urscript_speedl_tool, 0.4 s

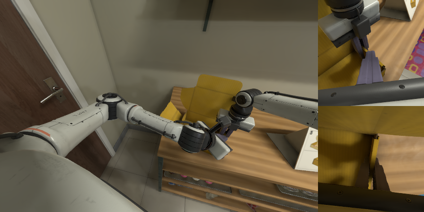R 325 491 312, 0 100 1, 88 0 -47, 9. L 278 410 256, 73 58 35, 44 0 -90, 0. Base. Head 28 41. Camera 1342, 0 66 75, 100 0 0

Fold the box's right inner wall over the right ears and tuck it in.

speedl(in_tool([-0.001, 0.000, 0.000, 0.00, 0.00, 0.00]), a=5) # right
rq_move(254) # right
speedl(in_tool([0.000, 0.011, 0.012, 0.04, 0.04, -0.01]), a=5) # left
rq_move(255) # left
set_base([0.000, 0.000, 0.000])
set_head([0.00, 0.00])
